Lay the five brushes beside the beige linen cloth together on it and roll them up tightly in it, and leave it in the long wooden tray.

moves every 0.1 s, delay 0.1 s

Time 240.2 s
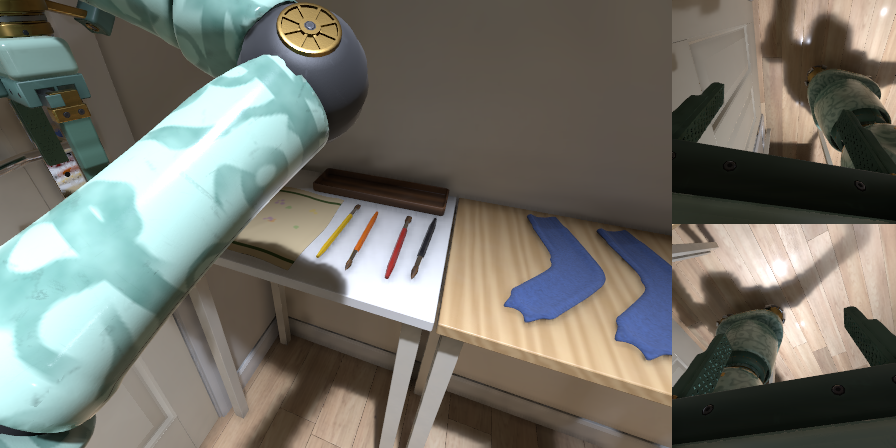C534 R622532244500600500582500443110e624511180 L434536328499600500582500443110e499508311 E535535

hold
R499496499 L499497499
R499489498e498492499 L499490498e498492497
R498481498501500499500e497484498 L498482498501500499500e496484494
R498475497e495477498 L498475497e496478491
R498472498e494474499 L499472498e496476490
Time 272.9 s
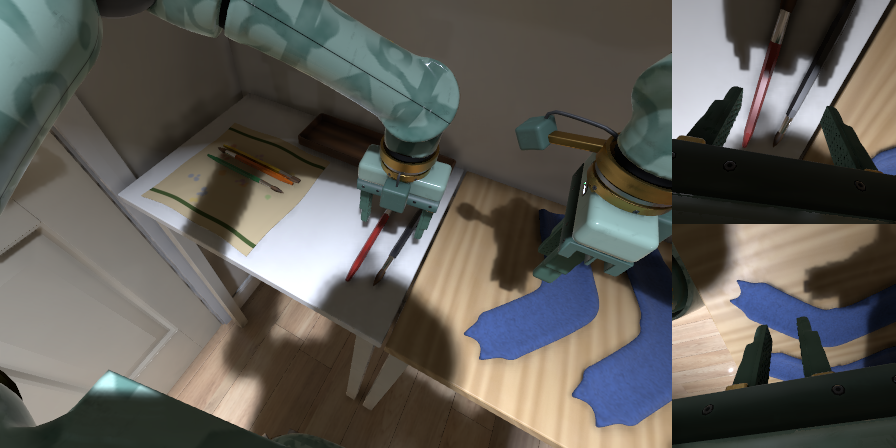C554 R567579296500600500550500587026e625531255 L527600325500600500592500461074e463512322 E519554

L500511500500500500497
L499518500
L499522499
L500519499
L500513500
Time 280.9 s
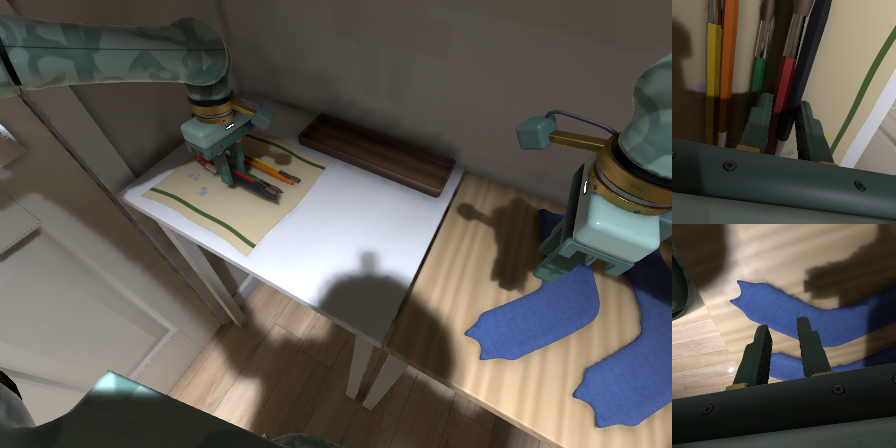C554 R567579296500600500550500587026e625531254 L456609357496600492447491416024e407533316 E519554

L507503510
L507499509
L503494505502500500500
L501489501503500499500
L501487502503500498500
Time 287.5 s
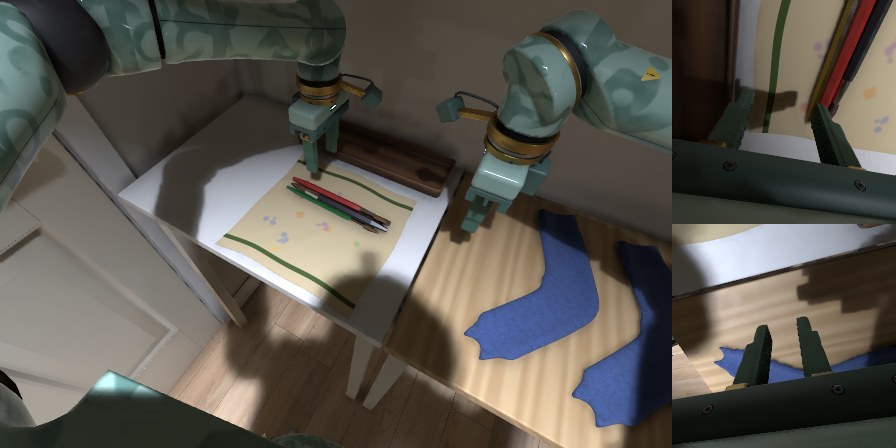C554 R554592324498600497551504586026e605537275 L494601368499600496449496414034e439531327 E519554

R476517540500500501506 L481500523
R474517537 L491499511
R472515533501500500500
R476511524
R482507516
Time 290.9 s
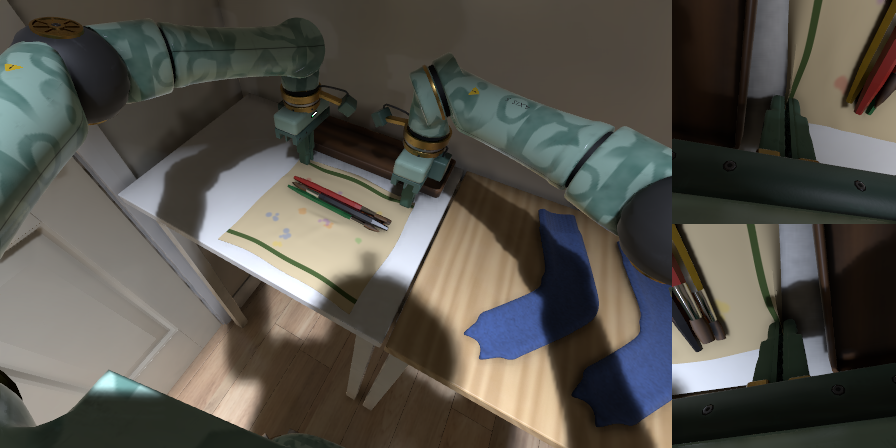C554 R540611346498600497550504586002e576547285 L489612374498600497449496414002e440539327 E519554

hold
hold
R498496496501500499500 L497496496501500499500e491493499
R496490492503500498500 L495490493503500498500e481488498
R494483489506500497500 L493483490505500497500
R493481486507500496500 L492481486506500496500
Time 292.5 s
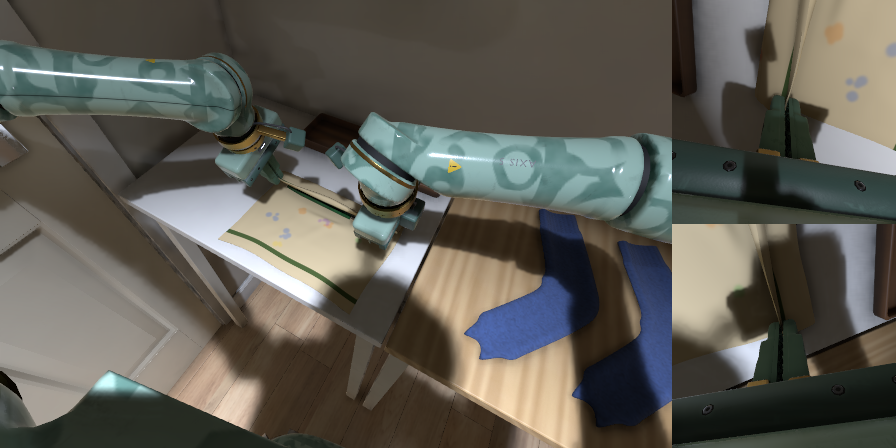C554 R527605325517594529548466581002e584542284 L476605353517594529453534419002e402535312 E519554

R500507499 L500507500
hold
hold
hold
hold
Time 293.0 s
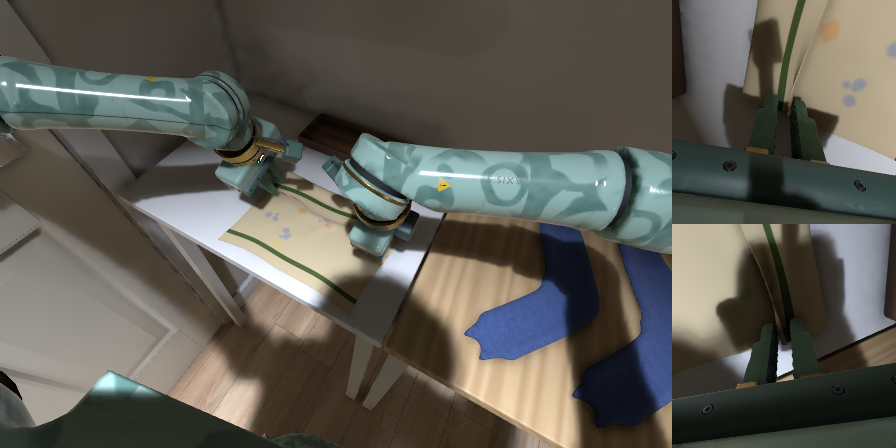C554 R527607324517594529548466581014e584544284 L476608353518594529453534419014e402536312 E519554

hold
hold
R497493494498500501503 L497492495498500502503
R493486487495500503509 L493485488495500504509
R485484475492500505500 L485484475492500505500e493486494
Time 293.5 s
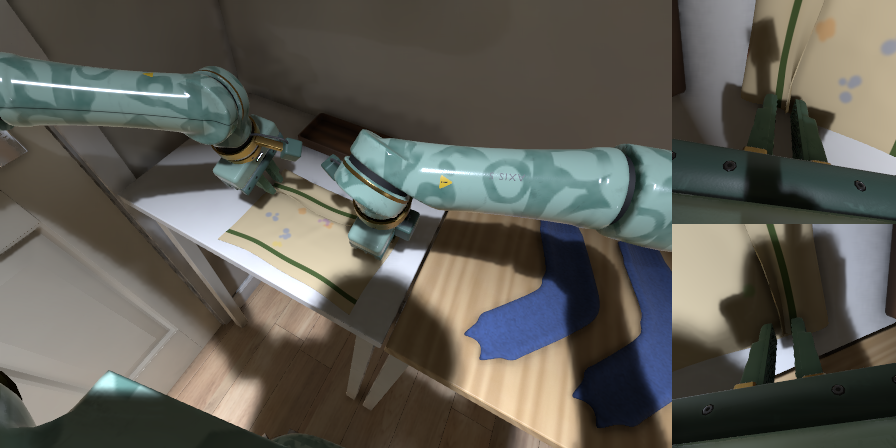C554 R526605322515595526548470582023e584542284 L475605350515595526452530418023e401534312 E519554

R479487464490500506507 L477488463489500507507
R473492455489499507500 L472494454488500507500
R471497453488500507504 L470498452488500507504
R477500461490500505500 L475500461490500506500
R484500472493500503500 L483500472493500504500
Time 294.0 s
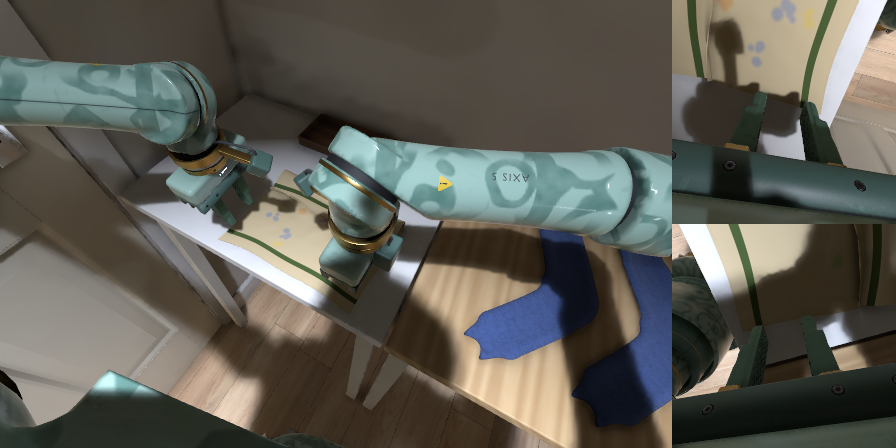C554 R513601301504600508550491586034e581546284 L462602329504600507449509414034e392531304 E519554

R491500484496500502500 L492500484
L497500494498500501500
L499500499499500501500
hold
R500501500500500500496 L500501500500500500496
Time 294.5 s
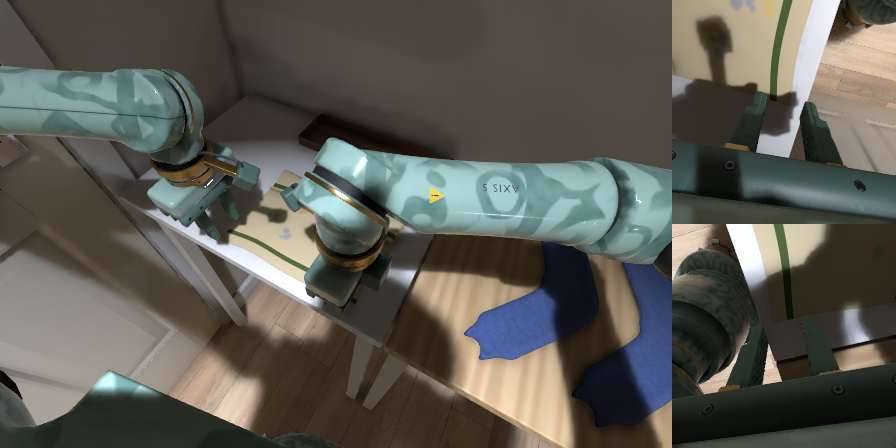C554 R510601297502600504550495586034e580547284 L459602325502600504449504414034e391531303 E519554

R498507499 L499507499
R496514499 L499514499
R496519499 L499519499
R497520499 L499520499
R498516499 L499516499
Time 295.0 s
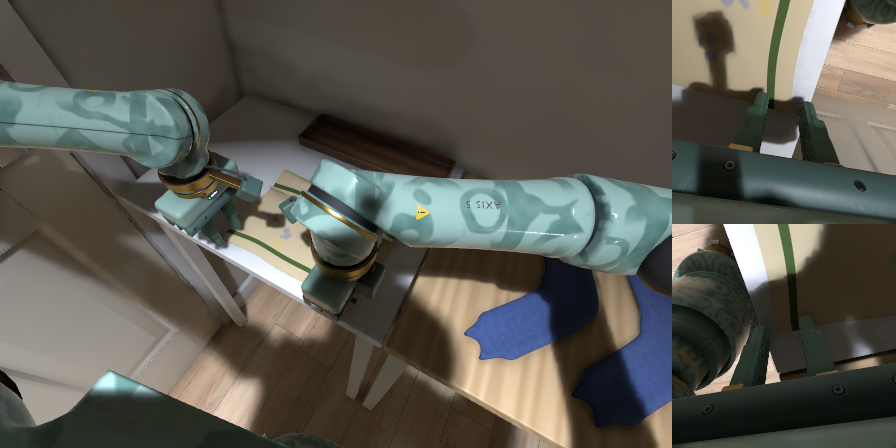C554 R509609297503600504551495586030e578552283 L459609325502600504449504414030e391534303 E519554

R499511499500500500497 L499511500500500500497
R500506500500500500497 L500505500500500500497
L500503501501500500491
R501502502500500500494 L501503502
R502502502500500500487 L501503503500500500490
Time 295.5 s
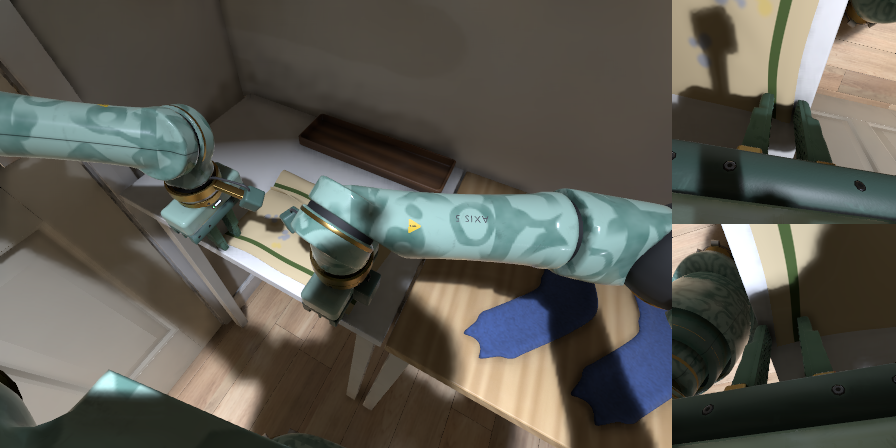C553 R509612297502600504550496586022e578554284 L459612325502600504449504414021e392535304 E519554

R502502503 L502503503500500499490
R502502503500500500493 L502503502500500499497
R502502503500500500493 L501503502
R502502502 L501503502500500500495
R502502503 L501503502
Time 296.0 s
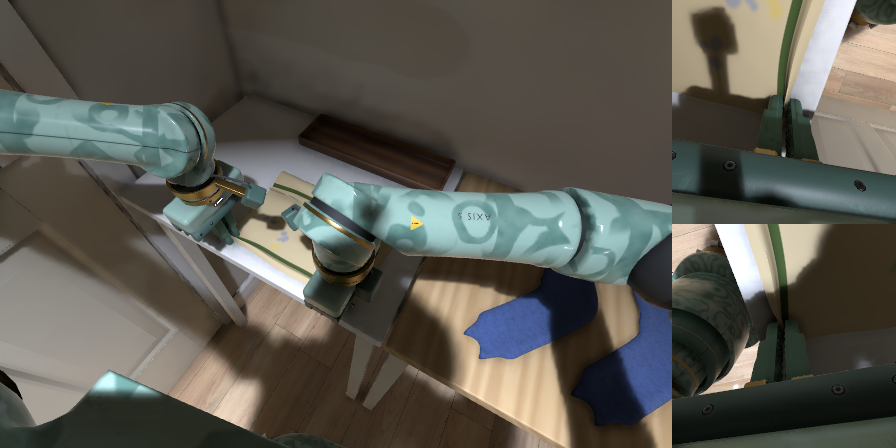C553 R509612298502600504550496586005e579554283 L459612326503600504449505414002e392535305 E519554

R502502503 L501503502
hold
hold
hold
R503495505 L502496505
R506487510 L505488509
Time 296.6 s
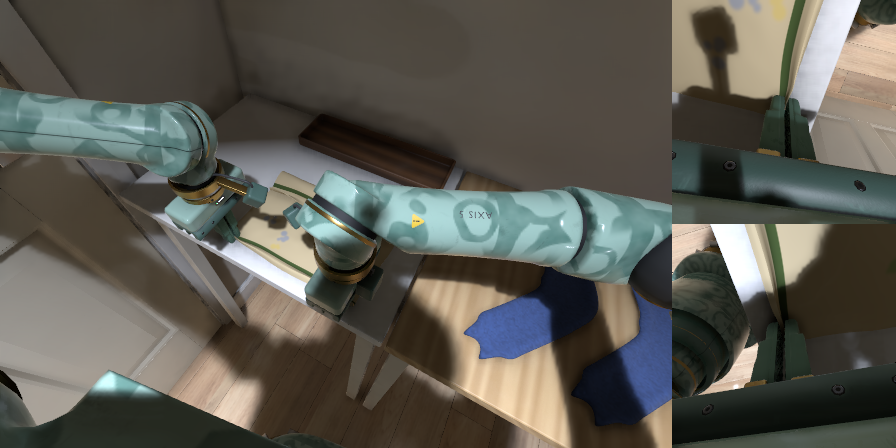C553 R510611298502600504550496586005e579553283 L460612327502600504449505414002e393534305 E519554

R509478515500500500495 L509478515499500501500e509486509
R512472518499500501500 L512472519
R515469524498500501500 L515469525498500501500
R518469530497500501500 L518468529498500501500
R520473534 L521472534498500501500
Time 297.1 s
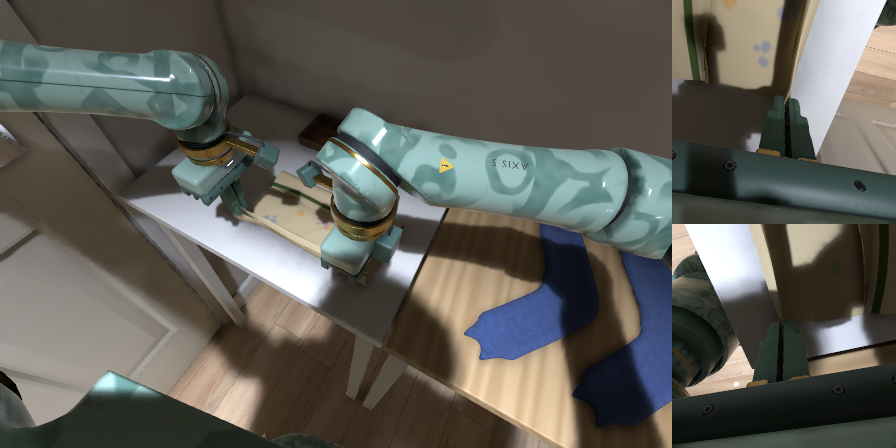C554 R515599307501600502550497586002e583545284 L465600335502600502449503414002e398528310 E519554

R522478536499500501500 L523478536499500501500
R523483539 L524483539
R523489540500500500500 L524488540500500500500
R522498538499500500500 L522498538499500501500
R520506536498500501500 L521506535499500501500
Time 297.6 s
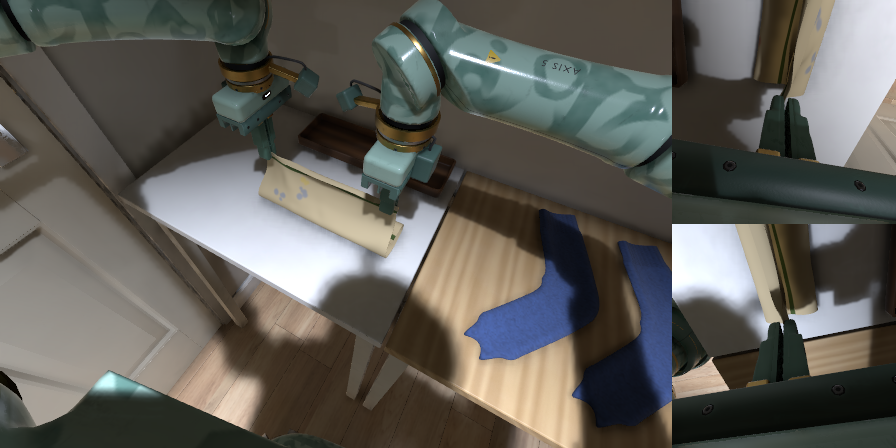C554 R528588329500600499551501586002e583535285 L478589358500600499449499414002e420523321 E519554

R519511533498500502500 L520511533499500501500
R517514530498500502500 L519514531499500501500
R514517525 L515517525499500502500
R510520519499500501500 L511520519499500502500
R507521514499500501500 L508521514499500501500e527513503
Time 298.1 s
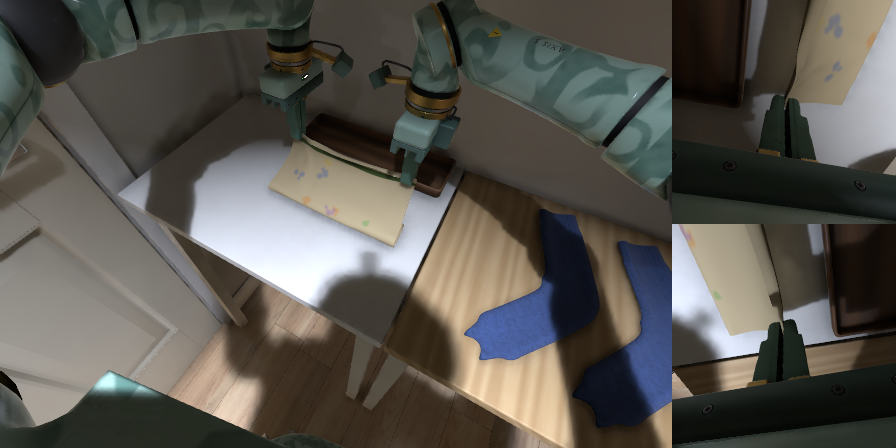C554 R538595346497600495551506586002e575538286 L488596374497600494449493414002e441531327 E519554

R505520510499500500500 L505520510499500501500
R503519505 L502519505
R500518500 L499518500
R498515497 L498514498501500499500
R498511496501500500510 L498511496501500499510
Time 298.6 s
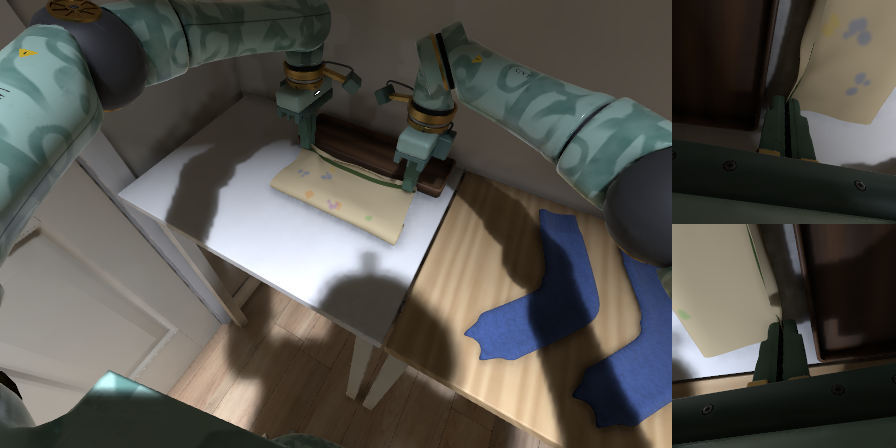C554 R540605349496600493551508586002e569543287 L490605377496600493449492414002e447535327 E519554

R498506497 L498506497
L499503498
hold
hold
hold
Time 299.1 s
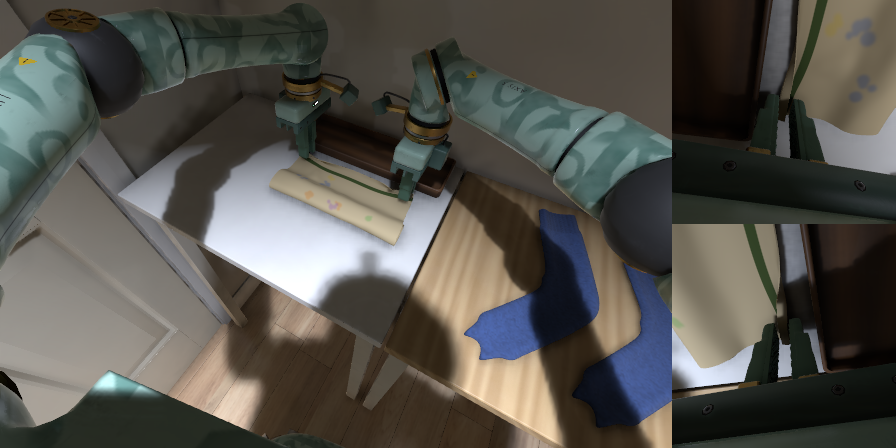C554 R539608348496600494551507586012e571545286 L489609376497600494449493414012e445537327 E519554

hold
hold
hold
hold
hold
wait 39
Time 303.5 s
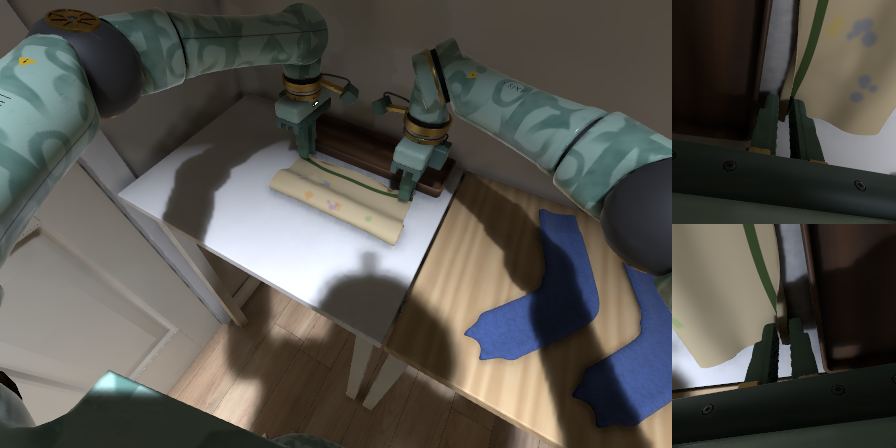C554 R539608348496600494551507586012e571545286 L489609376497600494449493414012e445537327 E519554

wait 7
R501490499501500499500 L500489499501500500500
R500481497 L499480498502500499500
R496479487503500498500 L493478489503500498500
R491483475505500497518 L487483477505500497517
R488489466507500496500 L482490468506500497500e450484490
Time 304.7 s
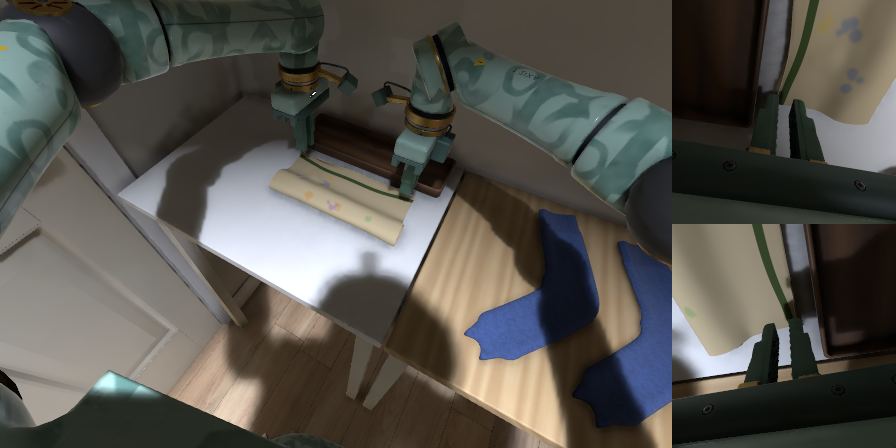C554 R538602346498600496551504586012e575541286 L488603375498600496449496414012e439533326 E519554

R486496461507500496535 L480495464506500496540
R488499465505500497500 L482498468505500496535
R491499474503500498500 L487499476503500497500
R495500486 L493500486501500499500
hold
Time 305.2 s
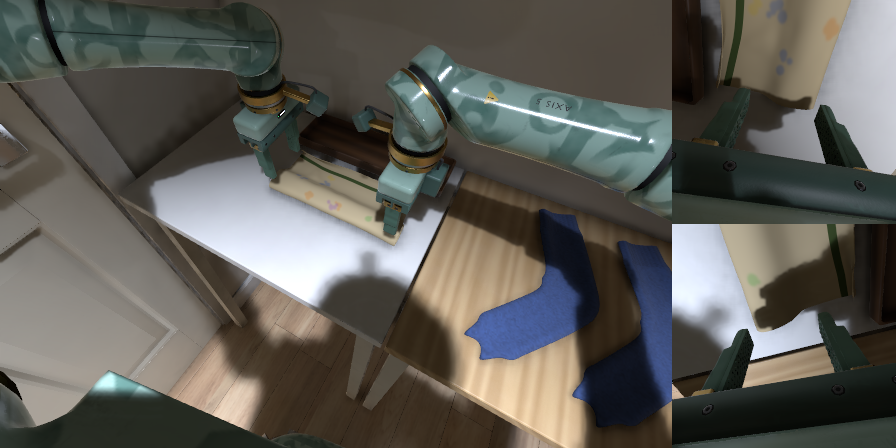C554 R532599328504600508551491586065e588540283 L479600358505600508449509414064e415528320 E519554

R500500499
R500500499500500500500
hold
hold
R500506500500500500503 L499507499500500500503
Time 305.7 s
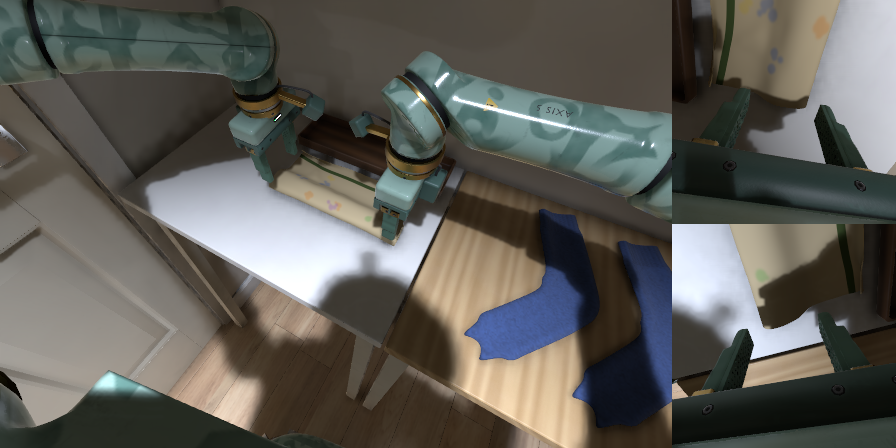C554 R531599328504600508551491586065e588541283 L479600358504600507449509414064e415528320 E519554

R500514501 L498514499
R500519501 L498518499
R500519501 L499519499
R500517499 L500517499
R500513499 L500514499
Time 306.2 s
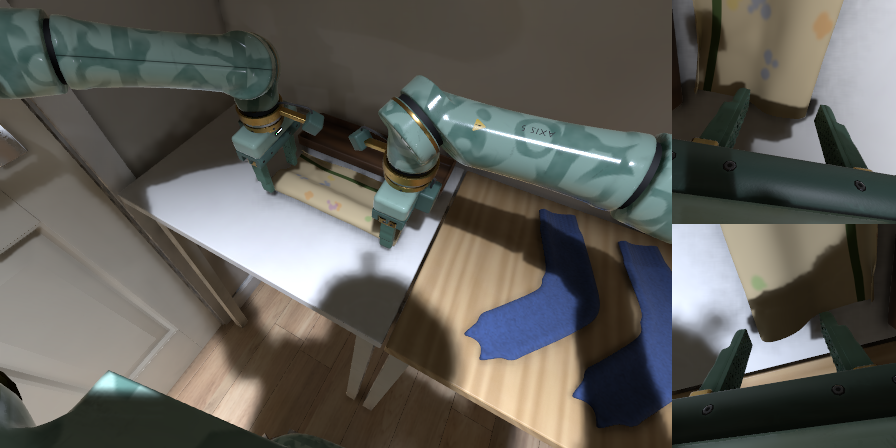C554 R532608328504600507551492586068e587546282 L478608357504600507449508414067e415533320 E519554

R500508500 L500507500
hold
hold
R500500500500500500496 L500501500500499500496
hold
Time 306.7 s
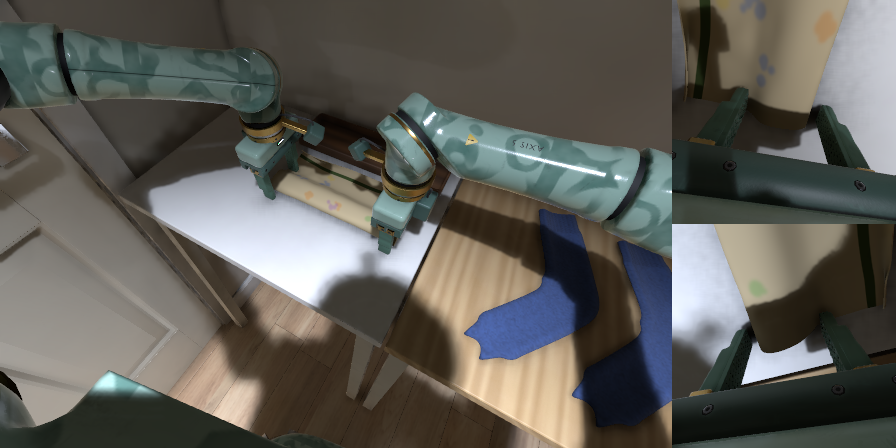C554 R532611328504600507551492586067e587547282 L478611357504600507449508414067e416534321 E519554

L500500500501500500496
R500500500501500499496
L500500500500500499496
R500500500500500500496 L500500500500500499500
L500500500500500500497
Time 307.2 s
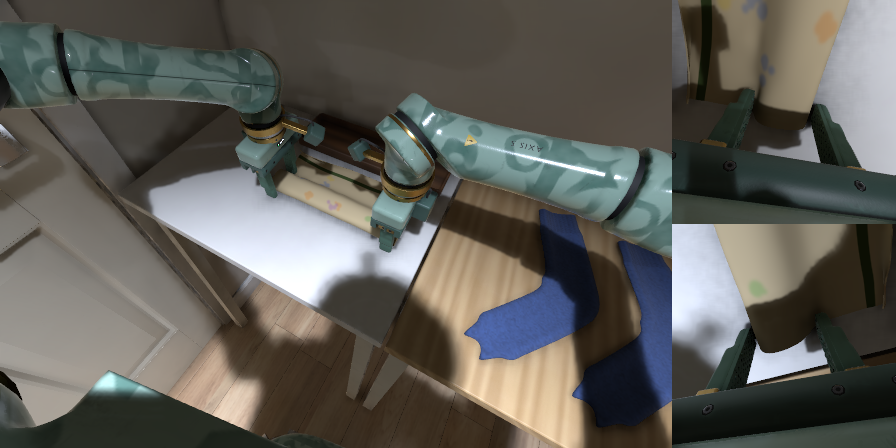C554 R532610328505600508550491586059e587547282 L478611357504600507450508414057e416534320 E519554

hold
hold
R500500500500500500496 L500500500501500500496
hold
R499500499500500500496 L500500500500500499496
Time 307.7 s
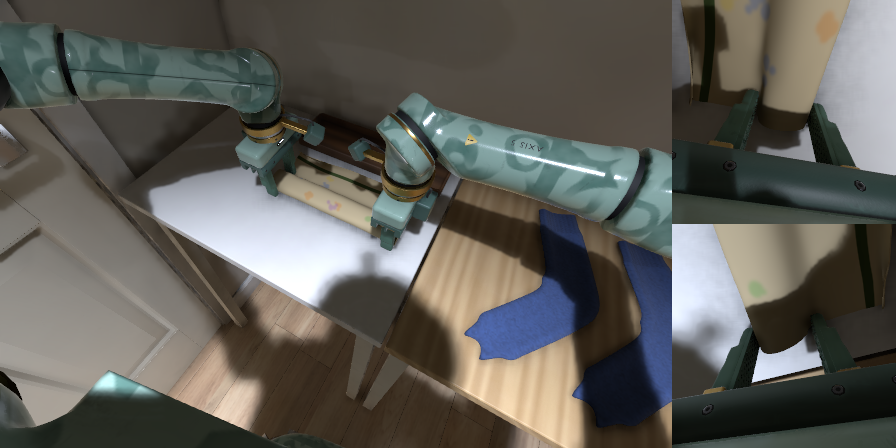C554 R532611328504600507550492586052e587547282 L478611357504600507450508414050e416534320 E519554

hold
R500500499500500500496 L500500500500500500496
R500500500
R500500500501500500496 L500500499500500500496
hold
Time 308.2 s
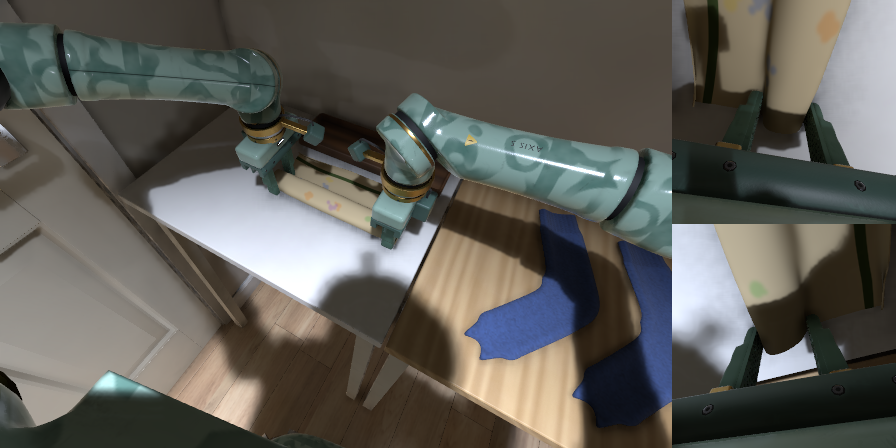C554 R531611328504600507550492586039e587548282 L478611358504600507450508414038e416534320 E519554

R500500499500500500496 L500500500500500500496
hold
R500500500500500500497
hold
hold
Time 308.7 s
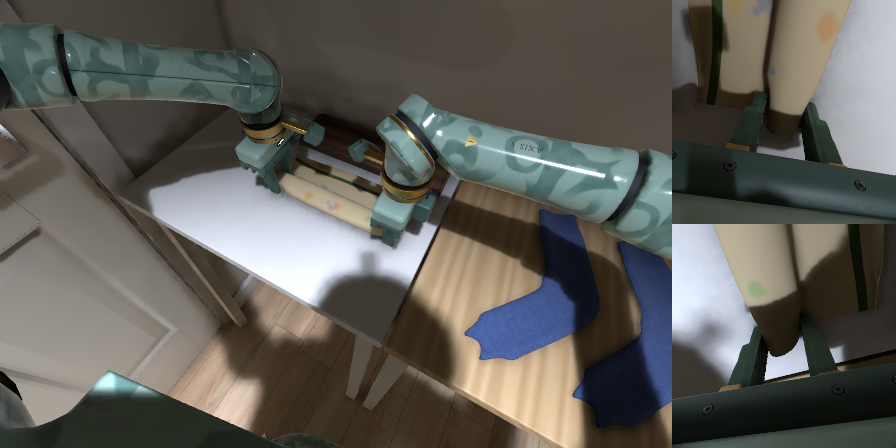C554 R531611328504600507550491586033e587548282 L478611357504600507450508414034e416534320 E519554

hold
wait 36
R500500500500500500496 L500500499500500500496
hold
R500500500500500500496 L500500500501500500496
R500500499
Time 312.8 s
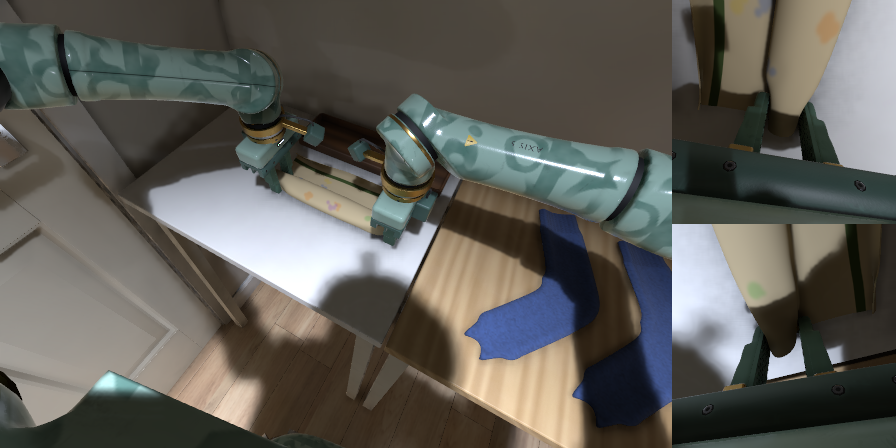C554 R531611328504600507550492586025e587548282 L478611357504600507450508414026e416534320 E519554

R500500499500500500496 L500500499500500500496
hold
R500499500500500500496 L500500500500500500496
hold
R500500499500500500496 L500499500500500500496
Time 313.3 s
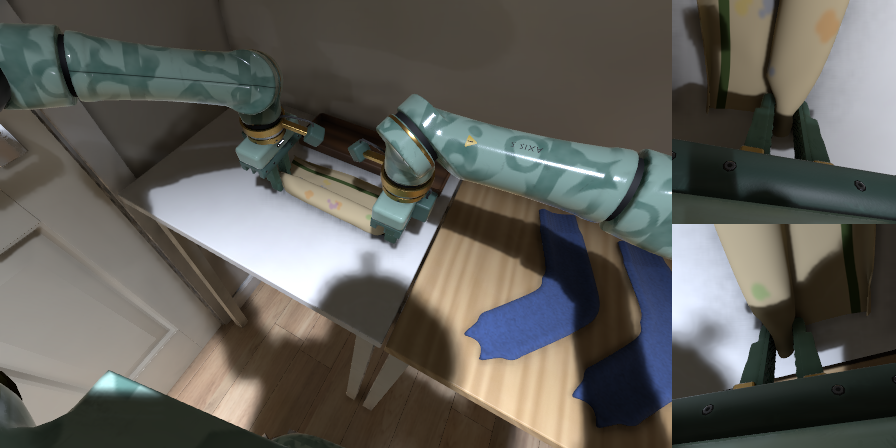C554 R531611328504600507550492586018e587548282 L478611357504600508450509414019e416534320 E519554

R500500499
L500500499500500500497
L500500499
hold
R500500500500500500496 L500499500500500500497
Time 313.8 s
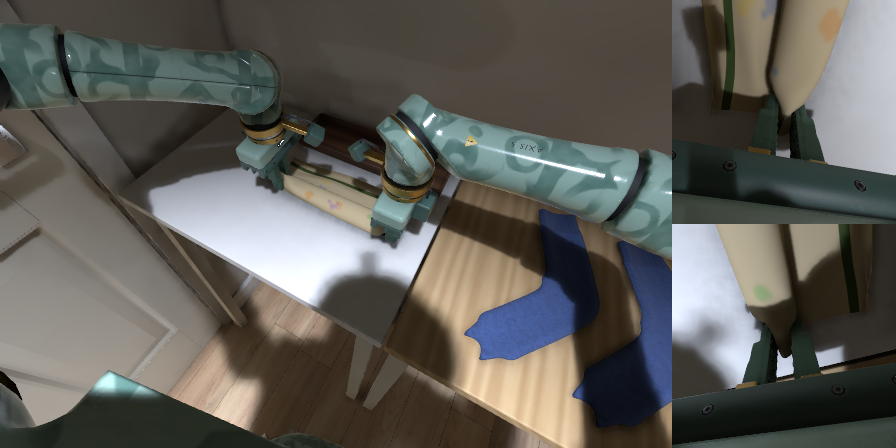C554 R531611328504600507550492586015e587548282 L478611357504600507450509414012e416534320 E519554

hold
R500500499500500500497 L500500500500500500497
hold
R500500499500500499497
hold
